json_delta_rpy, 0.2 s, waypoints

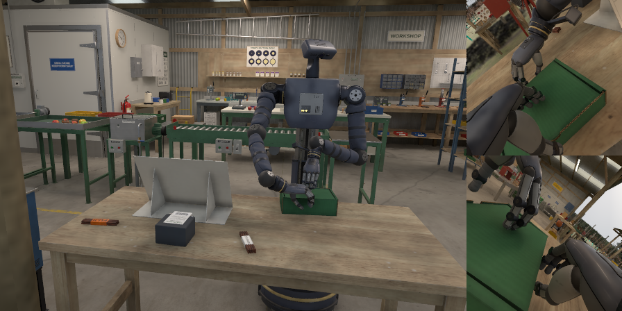R 545 -18 56, -10 44 -89, -20 87 45, 21, tips 15 29 124, 22 65 125, 4 64 125, -13 65 121, -27 67 109. L 391 -16 99, -5 -9 -99, -99 12 4, 84, tips 17 -1 125, 21 -99 125, 4 -102 125, -13 -99 122, -27 -96 106. Base. Camera 2013 -104 611, -96 -16 -23, -17 99 2

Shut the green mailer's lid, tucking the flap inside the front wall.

{"right": {"position": {"x": 0.4, "y": -0.1, "z": -0.6}, "thumb": {"thumb_x": 0.1, "thumb_y": -0.1, "thumb_z": 0.0}, "index": {"index_x": -0.1, "index_y": 0.0, "index_z": -0.2}, "middle": {"middle_x": 0.0, "middle_y": 0.1, "middle_z": 0.0}, "ring": {"ring_x": 0.0, "ring_y": 0.1, "ring_z": 0.0}, "little": {"little_x": 0.1, "little_y": 0.1, "little_z": 0.0}}, "left": {"position": {"x": 0.5, "y": -0.4, "z": 20.2}, "rotation": {"roll": -0.2, "pitch": 0.2, "yaw": -0.1}, "grip": 0.90, "thumb": {"thumb_x": -0.5, "thumb_y": 4.0, "thumb_z": 0.0}, "index": {"index_x": 0.0, "index_y": 0.0, "index_z": -0.1}, "middle": {"middle_x": 0.4, "middle_y": 2.4, "middle_z": -0.1}, "ring": {"ring_x": 0.1, "ring_y": -0.2, "ring_z": 0.0}, "little": {"little_x": -1.0, "little_y": -5.0, "little_z": -2.5}}}
